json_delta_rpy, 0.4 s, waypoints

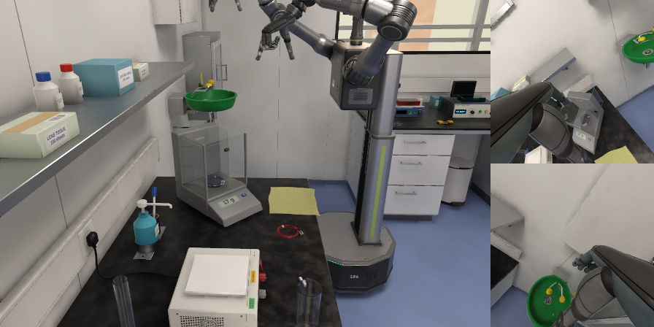R 709 38 767, 0 0 -100, 100 0 0, 114, tips 18 -13 147, 25 124 148, 5 125 149, -15 125 145, -33 123 122. L 476 505 592, 0 0 -100, -100 -2 0, 80, tips 18 13 147, 18 -119 149, 7 -52 89, -12 -48 79, -25 -46 71. Camera 501 1993 761, 6 -92 -39, -100 -6 -1

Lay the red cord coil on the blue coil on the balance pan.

{"right": {"position": {"x": 0.7, "y": 0.9, "z": -0.3}}, "left": {"position": {"x": 62.1, "y": 105.1, "z": -108.7}, "rotation": {"roll": 0.7, "pitch": -0.7, "yaw": 12.4}, "grip": 0.71, "thumb": {"thumb_x": -0.1, "thumb_y": -0.3, "thumb_z": 0.1}, "index": {"index_x": -0.1, "index_y": -5.1, "index_z": -2.0}, "middle": {"middle_x": 0.7, "middle_y": 0.4, "middle_z": -0.6}, "ring": {"ring_x": -0.1, "ring_y": -0.1, "ring_z": -0.7}, "little": {"little_x": 0.3, "little_y": 0.0, "little_z": 0.0}}}
